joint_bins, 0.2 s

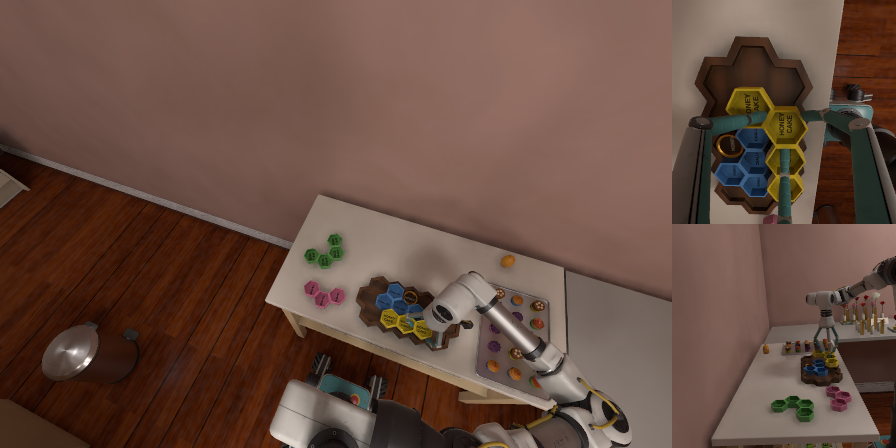R joints 52 57 -62 125 -110 97 90, 358 -184 69, 0 0 -100, -88 47 0, 56, tips 0 -34 198, 29 17 199, -31 20 199. Torso joints 378. Base. Camera 60 15 1089, 49 19 -85, 35 -94 -1

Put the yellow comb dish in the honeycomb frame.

128 128 128 128 128 128 128 61 128 128 128 128 128 128 128 128 128 128 128 128 128
